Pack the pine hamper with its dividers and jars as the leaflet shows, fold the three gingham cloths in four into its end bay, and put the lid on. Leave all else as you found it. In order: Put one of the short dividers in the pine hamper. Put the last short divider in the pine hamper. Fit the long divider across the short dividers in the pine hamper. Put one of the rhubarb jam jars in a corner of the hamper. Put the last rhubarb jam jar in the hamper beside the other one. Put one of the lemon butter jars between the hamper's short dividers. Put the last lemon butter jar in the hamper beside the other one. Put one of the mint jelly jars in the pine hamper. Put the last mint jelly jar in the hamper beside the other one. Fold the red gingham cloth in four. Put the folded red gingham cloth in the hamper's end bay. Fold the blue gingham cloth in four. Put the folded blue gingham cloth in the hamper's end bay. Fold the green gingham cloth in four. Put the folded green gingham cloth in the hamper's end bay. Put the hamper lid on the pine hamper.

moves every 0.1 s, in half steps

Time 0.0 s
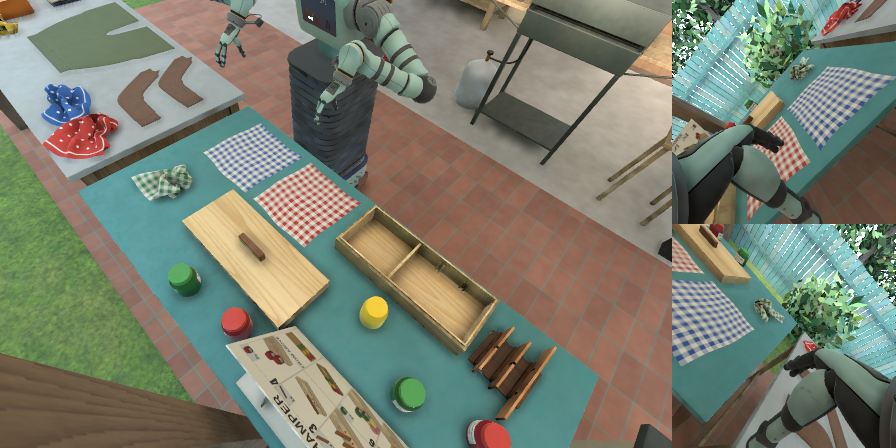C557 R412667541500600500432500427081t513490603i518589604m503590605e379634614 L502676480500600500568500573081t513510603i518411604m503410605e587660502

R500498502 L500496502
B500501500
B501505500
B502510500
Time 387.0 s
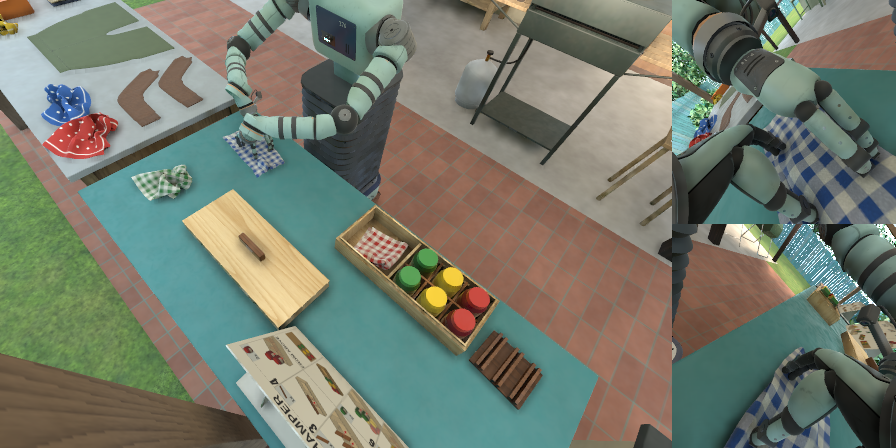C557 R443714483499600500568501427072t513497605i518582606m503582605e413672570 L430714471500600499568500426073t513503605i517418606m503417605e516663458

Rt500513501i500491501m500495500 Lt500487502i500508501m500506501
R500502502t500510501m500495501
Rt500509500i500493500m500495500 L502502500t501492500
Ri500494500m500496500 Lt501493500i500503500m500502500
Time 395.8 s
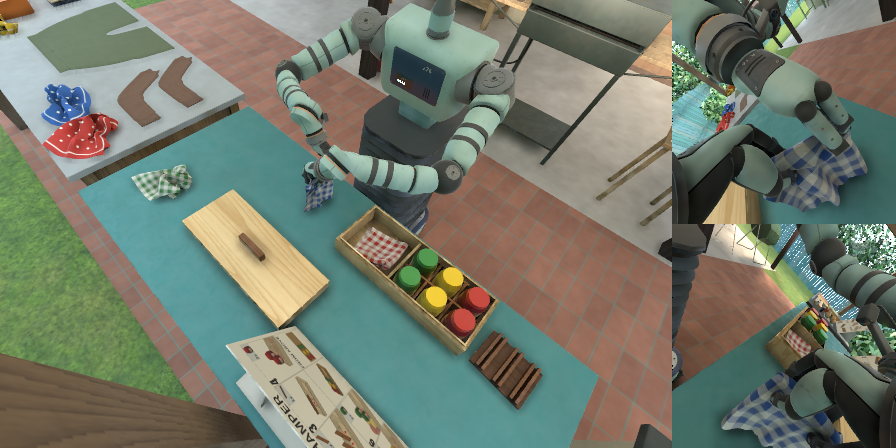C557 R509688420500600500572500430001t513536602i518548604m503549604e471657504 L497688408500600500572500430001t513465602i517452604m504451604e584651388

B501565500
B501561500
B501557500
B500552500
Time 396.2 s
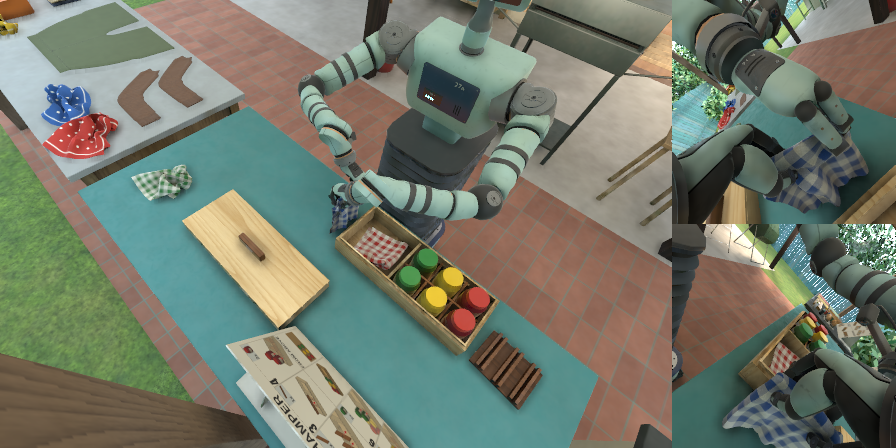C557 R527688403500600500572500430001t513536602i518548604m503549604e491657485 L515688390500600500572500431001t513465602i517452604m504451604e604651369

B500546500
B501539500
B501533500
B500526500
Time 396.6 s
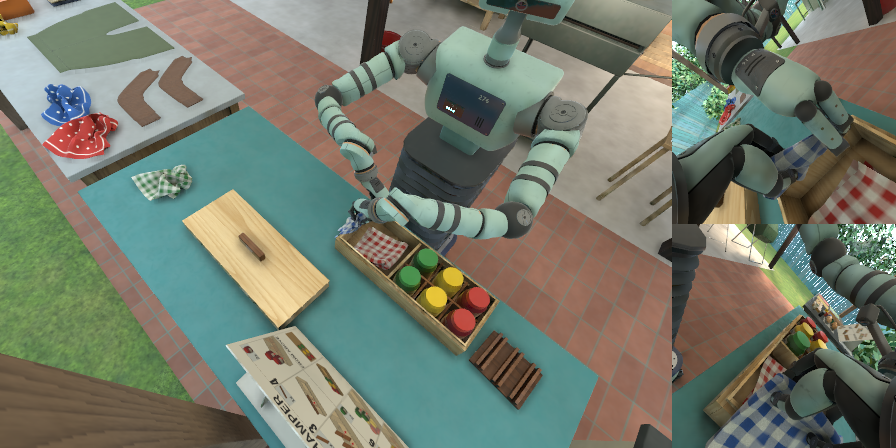C557 R541688390500600500572500430001t513536602i518548604m503549604e504657473 L529688377500600500572500431001t513465602i517452604m504451604e617651357

B500518500
B500511501
hold
hold
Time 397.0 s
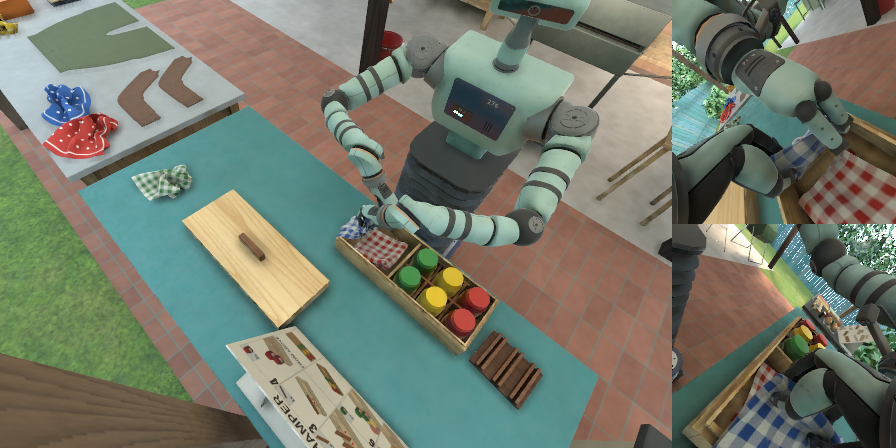C557 R546688385500600500572500430001t513536602i518548604m503549604e508657469 L534688372500600500572500431001t513465602i517452604m504451604e621651354

hold
hold
hold
R506498497 L506498499
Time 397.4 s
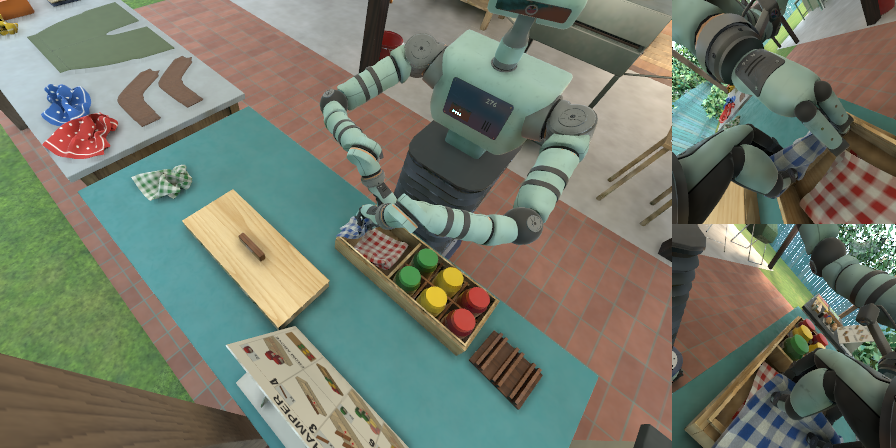C557 R546688386500600500572500430001t513536602i518548604m503549604e508657469 L534688373500600500572500431001t513465602i517452604m504451604e621651354

R510502497 L510500497
R513506494 L513506494
R517508490 L517510490
R520512487 L522512487
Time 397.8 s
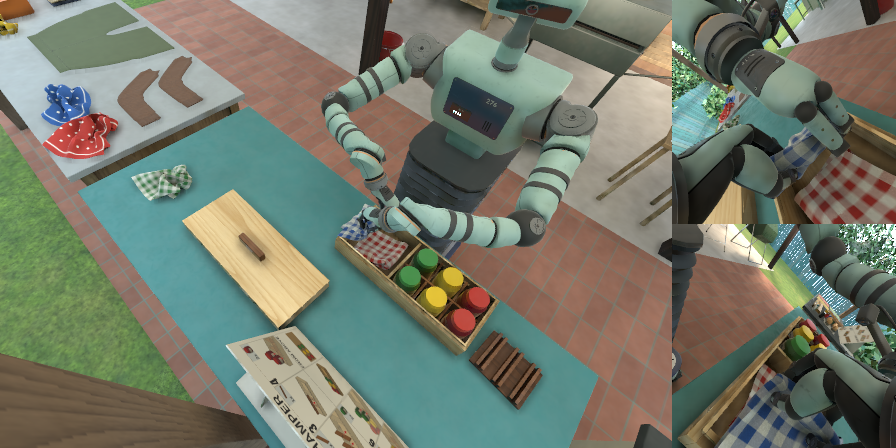C557 R548690384500600500572500430001t513536602i518548604m503549604e509658467 L536690371500600500572500431001t513465602i517452604m504451604e623652353

R524514485 L524514485
R524516485 L524516485
R522518485500498500500 L522518485
R520520485 L520520485
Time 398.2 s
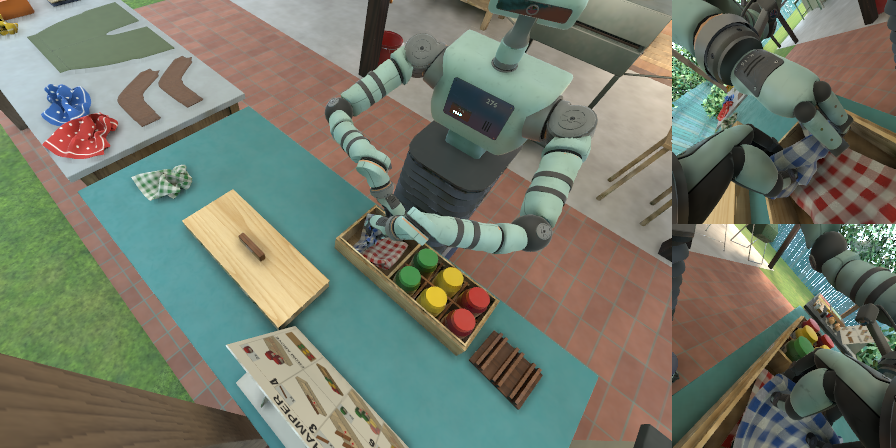C557 R553694380500600500572500431001t513536602i518548604m503549604e512661463 L541694368500600500572500431001t513465602i517452604m504451604e628655351

R520520485 L518522485
R516522488 L516522488
R516522488 L516522488
R516524488 L516524488
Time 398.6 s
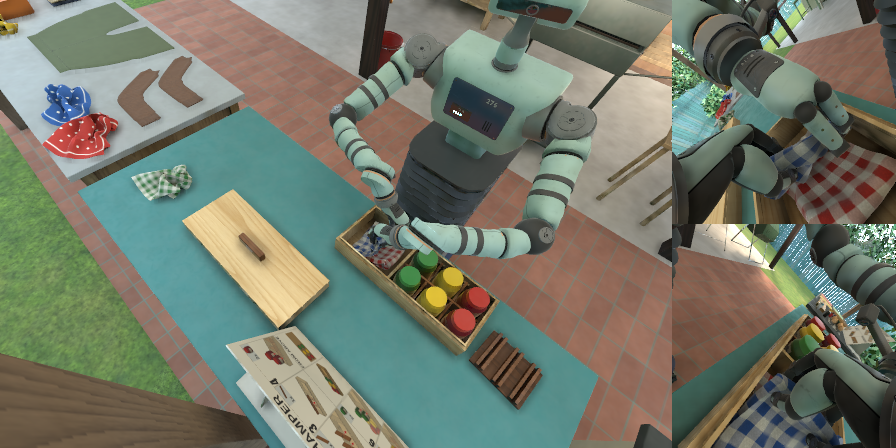C557 R557700377500600500572500431001t513536602i518548604m503549604e516664460 L544700364500600500572500431001t513465602i517452604m504451604e632658351

R513524490 L515524490
R511522492 L511522492
R509520495 L509518493
R508514497 L508512497
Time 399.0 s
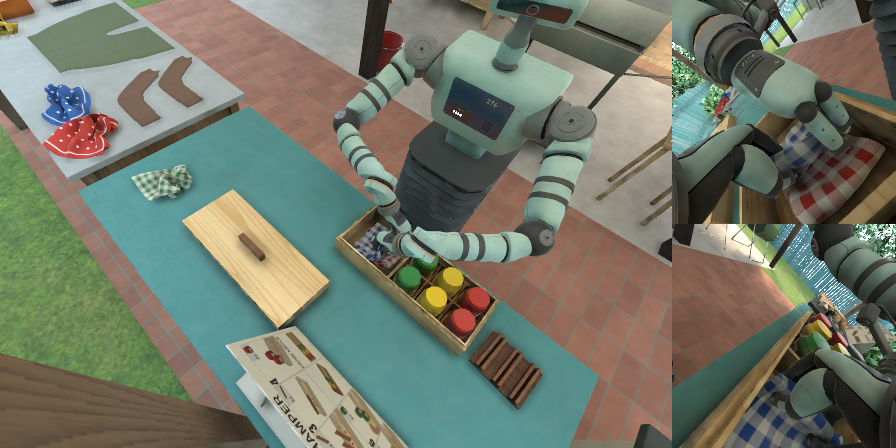C557 R559705375500600500572500431001t513536602i518548604m503549604e519667458 L547705362500600500572500431001t513465602i517452604m504451604e634661351

R506506497 L506506499
R502500500 L502502500
hold
hold
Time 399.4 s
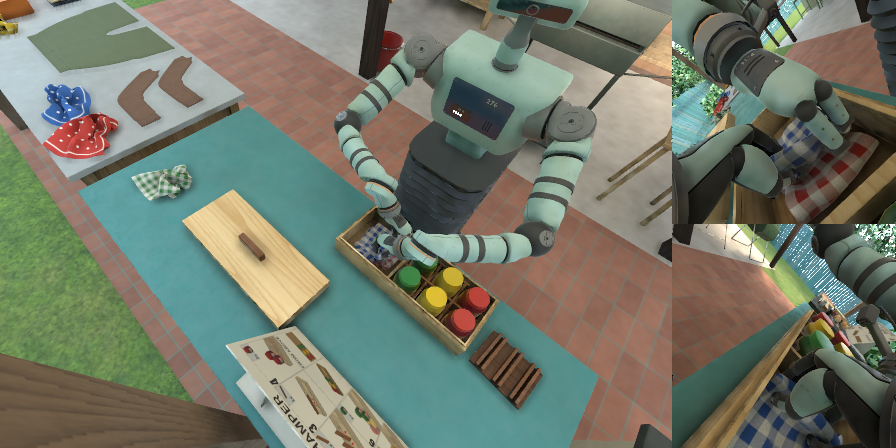C557 R559707374500600500572500431001t513536602i518548604m503549604e520667458 L547707361500600500572500431001t513465602i517452604m504451604e634662352

hold
Rt500504499i500497499m500499500 Lt500497499i500503499m500501500
Rt500495501i500503500m500504501 L502496502t500505501i500496501m500495501
Rt500485502i500510501m500510501 Lt499514502i501489501m500490501
Rt500482502i500513501m500511501 Lt499517502i501487501m500488500
Lm500492500
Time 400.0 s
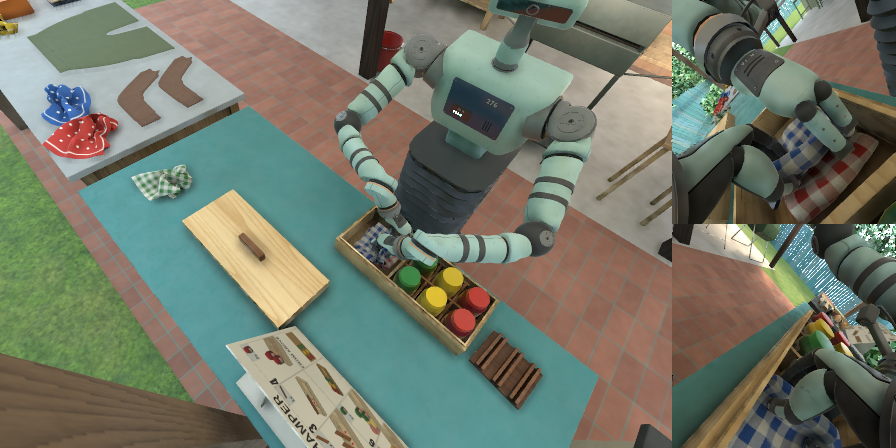C557 R559707374500600500572500431021t513524604i518557605m503558605e520667458 L547707361500600500572500431021t513476604i518443605m504442605e634662352

hold
hold
hold
hold
hold
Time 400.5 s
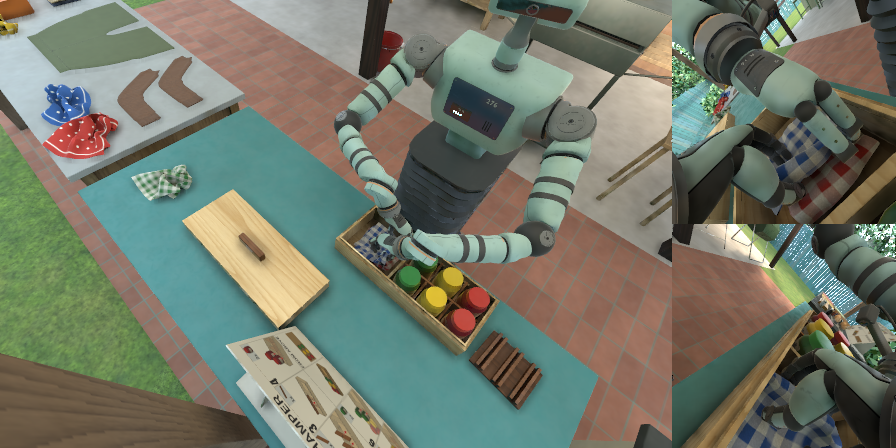C557 R559706374500600500572500431032t513517605i518562605m503561605e520667458 L547707361500600500572500431032t512483604i518439605m504439605e634662352

R502496500 L502494502
hold
R502494500 L502492500
R504490499 L502490500
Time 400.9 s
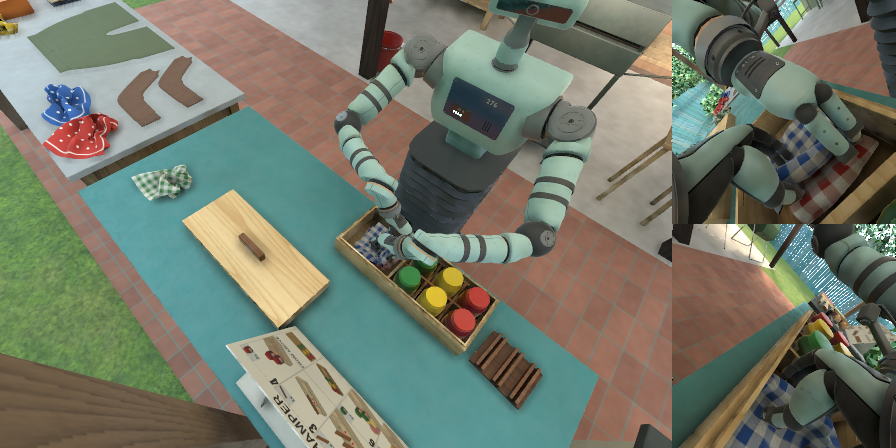C557 R560706374500600500572500431032t513517605i518562605m503561605e520667458 L547706361500600500572500431032t512483604i518439605m504439605e635661351

R504484499t500496500i500504500m500504500 L502486500t500504500i500496500m500496500
R504478501 L504482499
R502474502 L504476499
R502470500 L504470501
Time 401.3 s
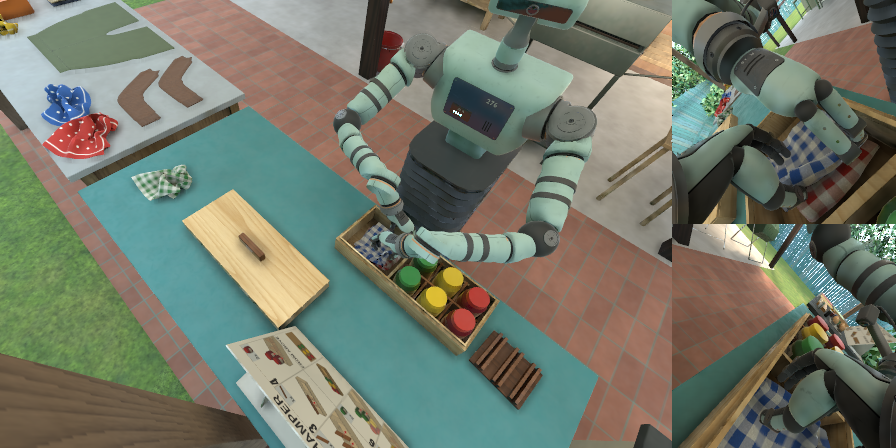C557 R560702373500600500572500431039t513514605i518565605m503565605e519665457 L548702361500600500572500431039t512486604i518435605m504435605e635660350

R502468500 L504466501
R502466502 L502464500
R502462502t500495500i500504500m500505500 L500462502t501505500i500495500m500494500
R500458502t500493500i500506500m500507500 L501458504t501507500i500493500m500493500
